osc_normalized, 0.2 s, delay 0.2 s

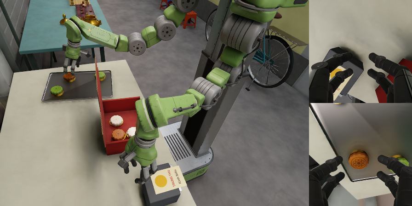R 648 -337 85, 24 -11 -97, 42 91 0, 67, tips 19 -42 146, 18 42 146, -18 42 146, -18 -42 147. L 530 384 139, 16 6 -98, 44 -90 1, 30, tips 18 23 147, 18 -23 147, -18 -23 147, -18 23 146. Base. Camera 638 643 722, -35 -63 -69, -91 40 9

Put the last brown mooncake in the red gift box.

[0.026, -0.021, -0.006, 0.003, 0.010, -0.001, -0.08, 0.000, 0.000, 0.000, 0.000, 0.000, 0.000, 0.000, 0.000, 0.000, 0.000, 0.000, 0.000, 0.000, 0.000, 0.000, 0.000, 0.000, 0.000, 0.53, 0.000, 0.000, 0.000, 0.000, 0.000, 0.000, 0.000, 0.000, 0.000, 0.000, 0.000, 0.000, 0.000, 0.000, 0.000]
